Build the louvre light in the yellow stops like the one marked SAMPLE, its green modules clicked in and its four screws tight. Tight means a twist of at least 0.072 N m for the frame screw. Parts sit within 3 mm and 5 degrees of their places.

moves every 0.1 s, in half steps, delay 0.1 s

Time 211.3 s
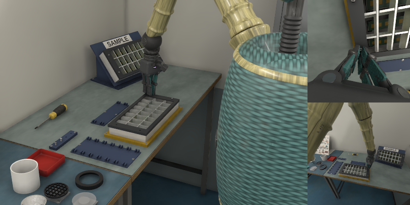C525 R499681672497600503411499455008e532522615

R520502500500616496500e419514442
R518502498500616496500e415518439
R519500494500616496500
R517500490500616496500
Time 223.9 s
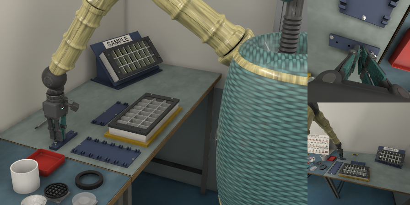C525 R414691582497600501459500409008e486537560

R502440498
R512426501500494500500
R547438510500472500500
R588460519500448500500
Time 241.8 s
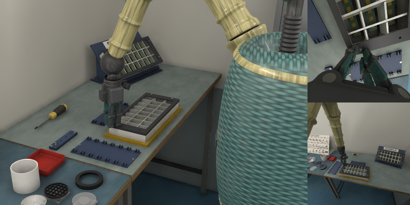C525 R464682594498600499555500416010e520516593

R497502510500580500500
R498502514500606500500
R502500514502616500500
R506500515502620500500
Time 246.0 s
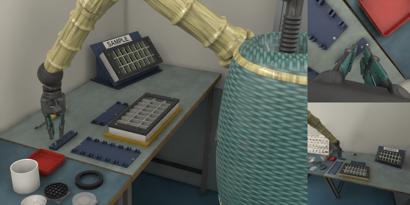C525 R414686578500600502401500489021e484538538

hold
hold
hold
hold
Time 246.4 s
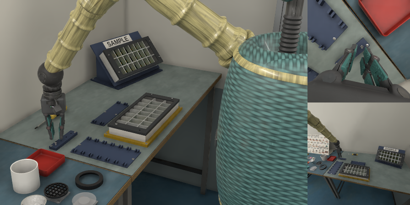C525 R414686577500600502401500489021e484538538

R502498500
hold
hold
hold
R496512498502500500500
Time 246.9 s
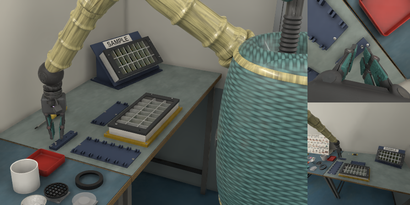C525 R414685578500600502401500489021e485537539

R495526495
R495530495502502500500
R494524497502502500479
R498514498
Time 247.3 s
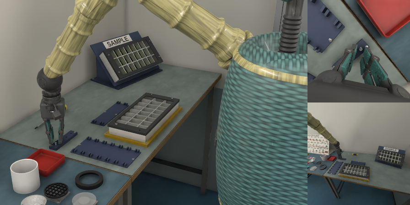C525 R413691577500600504401500490020e482542537

hold
hold
R500496500
R500480500
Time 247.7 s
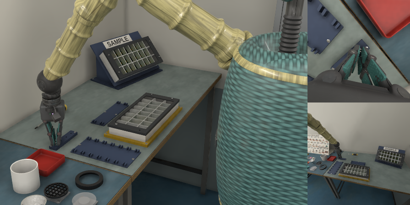C525 R413692577500600504401500490008e482542537

R500460500
R504434500500496500500
R516422500500490500500
R552438504498466500500
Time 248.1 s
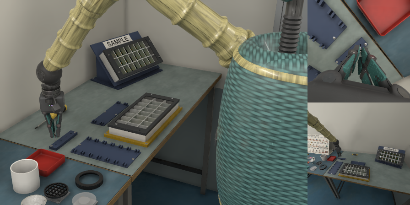C525 R414679577499600504401500486008e488533536

R588464509498440500500
R605486511498430500500
R607496511500428498500
R606500509500426498500
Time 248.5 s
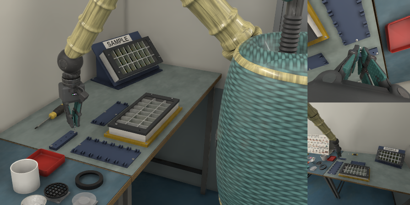C525 R436674579497600503420499440008e502518550

R606500509500426498500
R608500509498428498500
R608500509500428498500
R608500509500428498500
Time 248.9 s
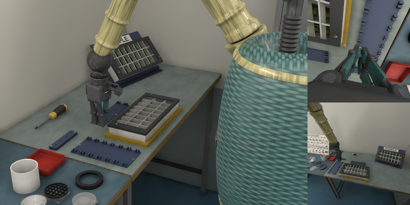C525 R462674582496600501471500404008e516510567

R606500509500430498500
R599502510500432498500
R590504509500440498500
R566510506500456498500
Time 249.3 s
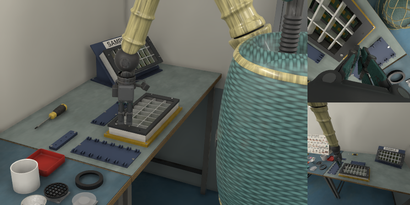C525 R482674584496600499515500401008e528505580

R540516503500474498500
R516512500500488498500
hold
hold
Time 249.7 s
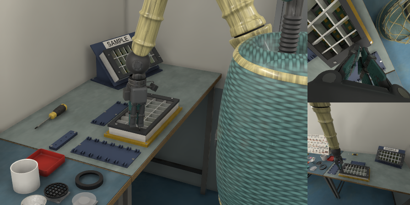C525 R487677584497600499528500404008e529506583

hold
R500500500
hold
R498502500500500502500
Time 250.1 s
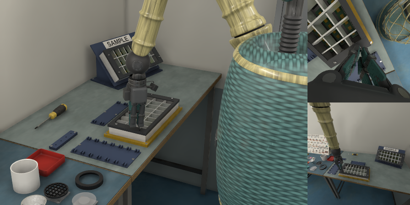C525 R487677585497600499528500404008e529506583

R498504498
R500506498
R500508500
R500508500
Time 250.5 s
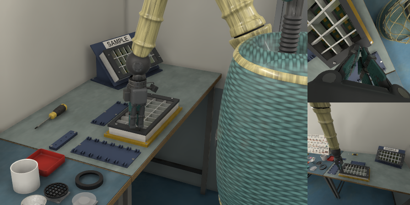C525 R487678584497600499528500404008e528507583

R500510500
R500510498
R500508498
R500508500
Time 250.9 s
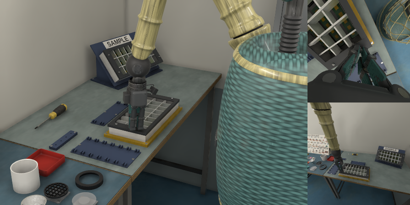C525 R487680584497600499528500404008e525508583

R500508500
R500506500
R500506500
hold
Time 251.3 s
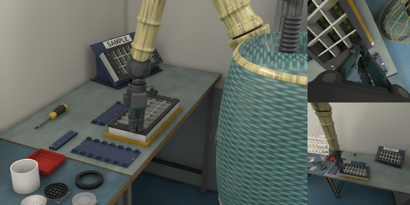C525 R487682584497600499528500404008e524509583

R500500500
hold
hold
hold
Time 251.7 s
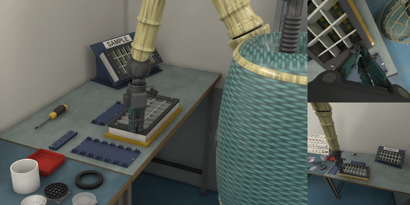C525 R487682584497600499528500404008e524509583

hold
hold
R500500500502500500510
R500500500502502500505
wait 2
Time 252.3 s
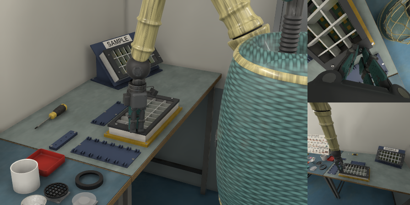C525 R487682584497600500527501404013e523509582

R500500498
R499500492500500496500
R499500488503500492500
R507500495
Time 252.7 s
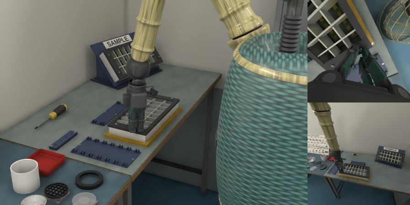C525 R487682584499600500527500404013e522509579

R516498498
R530498504
R539500507
R539500507
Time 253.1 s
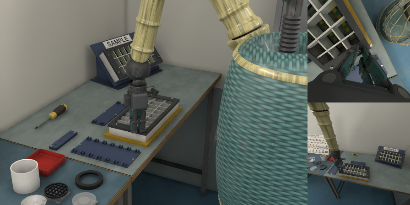C525 R491682584500600501527501404013e523508579

R537498511
R526500515
R503498521
R481500510
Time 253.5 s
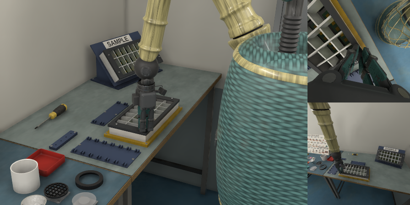C525 R496682588500600501527501404014e526508583

R468500498
R461498493
R459500493
R459500493
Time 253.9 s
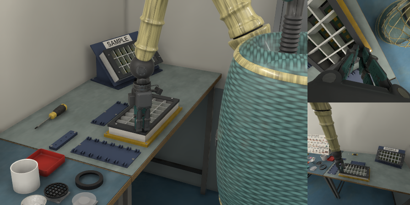C525 R489682586501600501527500404013e523509581

R463500491
R478500485
R496500481
R517498490
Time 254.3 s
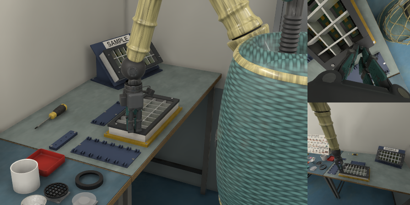C525 R484682583500600501527501404014e521509579

R532500502
R537500507
R539500507
R537500507
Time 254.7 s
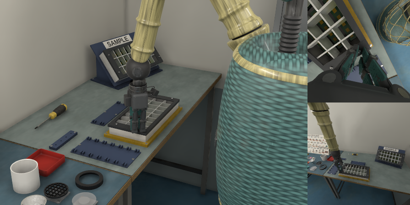C525 R490682584500600501527501404013e523508579

R535498508
R522498515
R503500521
R483500510
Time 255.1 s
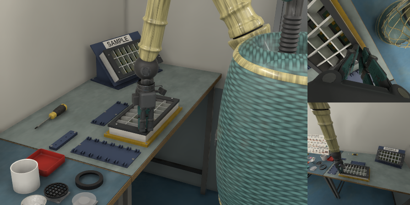C525 R496682587500600501527501404013e526508582

R468500498
R461500493
R459502493
R459502493
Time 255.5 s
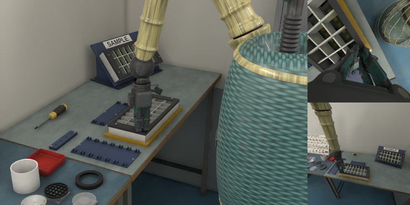C525 R490681586500600500527500404013e523509582

R463500491
R478500485
R496500481
R517500490
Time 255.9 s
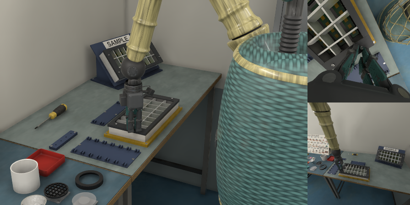C525 R484682583500600501527500404013e521509579

R532500502
R537500507
R539500507
R539500507
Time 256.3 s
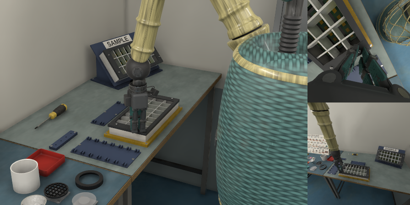C525 R490682584500600501527501404013e523508579

R533500506
R514500504
R488500502
R464500496
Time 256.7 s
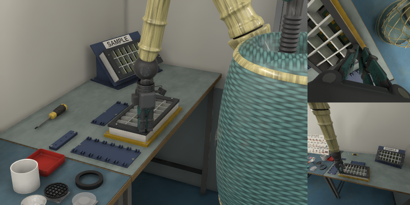C525 R495682586500600501527501404013e524508581

R455500490
R465500494
R478498499
R480498502
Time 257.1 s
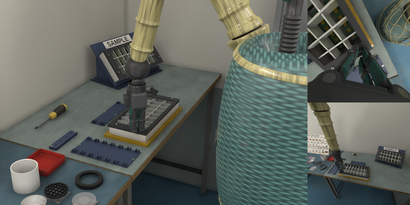C525 R487682585501600501527501404013e522509580

R480500502
R488500499
R500500496500498502503
R512498498500498504500
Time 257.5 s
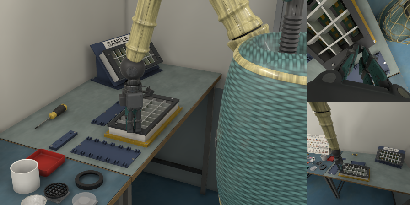C525 R484682584500600500527500404013e521510580

R518498500499500508500
R512498501
hold
hold
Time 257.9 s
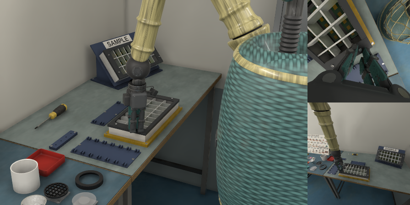C525 R487681584496600500527501404017e523509581

hold
hold
hold
R500502500
R498504502500504500483
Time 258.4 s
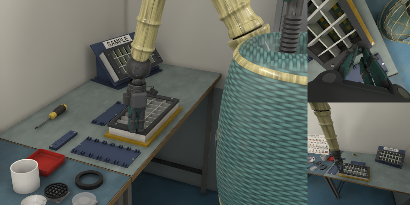C525 R487681584497600500527501404017e523509581

R500502504500524500500
R499502506500550500500
R501502512500582500500
R504502515502606500500
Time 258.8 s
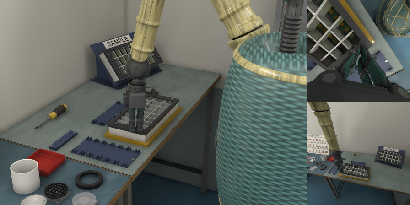C525 R486682585497600500500500400008e521509578

R508502515502616498500
R510502513502618498500
R513502512502616498500
R515502510502616498500
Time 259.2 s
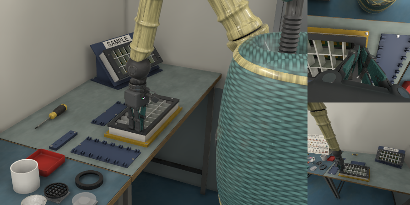C525 R488682588498600502423500436008e517509568

R517502506502616498500
R520500502502616498500
R518500498502616496500
R519500496500618496500
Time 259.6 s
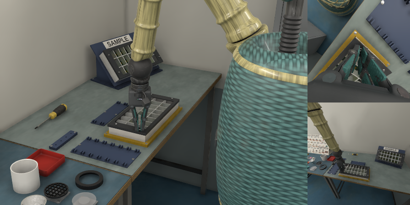C525 R491682589501600503405500530008e513510557

R517500492500618498500
R513500490500612498500
R511500491500592496500
R507500493500562496510
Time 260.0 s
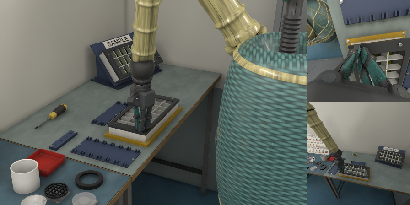C525 R493682587502600500456501590008e507513542

R504498499502512498509
R501498506502462498500
R495500509500422498500
R491498511500396498500
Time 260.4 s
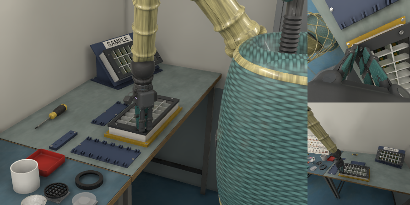C525 R494682587503600501446500584017e509512545

R489496509500386500500
R485498506500384500500
R483500504500384500500
R484500498500384500500
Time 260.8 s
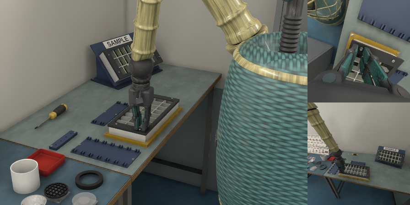C525 R491681589501600504401500512017e514509559

R487500494500386500500
R489500493500386500500
R487498490500384500500
R489500489498384500500
